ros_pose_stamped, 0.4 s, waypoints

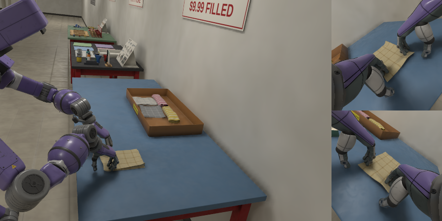R 509 -47 20, -9 10 -99, 95 31 -5, 48, tips 15 16 124, 21 78 125, 4 78 126, -13 78 122. L 505 81 21, -8 -11 -99, -96 29 5, 47, tips 15 -16 124, 21 -78 125, 4 -78 125, -13 -78 121. Base. Camera 384 -1011 694, 34 86 -37, 94 -32 12
right_pose: {position: {x: 0.5092, y: -0.0468, z: 0.0201}, orientation: {x: -0.587, y: -0.807, z: -0.014, w: 0.064}}
right_gripper: {position: 0.0475}
right_thumb: {thumb_x: 0.0150, thumb_y: 0.0156, thumb_z: 0.1244}
right_index: {index_x: 0.0212, index_y: 0.0780, index_z: 0.1248}
right_middle: {middle_x: 0.0039, middle_y: 0.0783, middle_z: 0.1256}
right_ring: {ring_x: -0.0126, ring_y: 0.0781, ring_z: 0.1220}
left_pose: {position: {x: 0.5053, y: 0.0810, z: 0.0212}, orientation: {x: 0.594, y: -0.801, z: 0.019, w: 0.065}}
left_gripper: {position: 0.0474}
left_thumb: {thumb_x: 0.0148, thumb_y: -0.0156, thumb_z: 0.1245}
left_index: {index_x: 0.0211, index_y: -0.0779, index_z: 0.1255}
left_middle: {middle_x: 0.0036, middle_y: -0.0781, middle_z: 0.1255}
left_ring: {ring_x: -0.0127, ring_y: -0.0784, ring_z: 0.1214}
base: {forward: 0.0000, left: 0.0000, turn_left: 0.000}

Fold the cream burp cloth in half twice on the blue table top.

right_pose: {position: {x: 0.4906, y: -0.0466, z: 0.0177}, orientation: {x: -0.587, y: -0.807, z: -0.015, w: 0.063}}
right_gripper: {position: 0.0480}
right_thumb: {thumb_x: 0.0152, thumb_y: 0.0162, thumb_z: 0.1244}
right_index: {index_x: 0.0212, index_y: 0.0780, index_z: 0.1258}
right_middle: {middle_x: 0.0035, middle_y: 0.0781, middle_z: 0.1256}
right_ring: {ring_x: -0.0125, ring_y: 0.0779, ring_z: 0.1220}
left_pose: {position: {x: 0.4877, y: 0.0811, z: 0.0191}, orientation: {x: 0.594, y: -0.801, z: 0.019, w: 0.065}}
left_gripper: {position: 0.0480}
left_thumb: {thumb_x: 0.0150, thumb_y: -0.0159, thumb_z: 0.1245}
left_index: {index_x: 0.0211, index_y: -0.0780, index_z: 0.1255}
left_middle: {middle_x: 0.0037, middle_y: -0.0798, middle_z: 0.1254}
left_ring: {ring_x: -0.0126, ring_y: -0.0780, ring_z: 0.1214}
base: {forward: 0.0002, left: 0.0000, turn_left: 0.000}
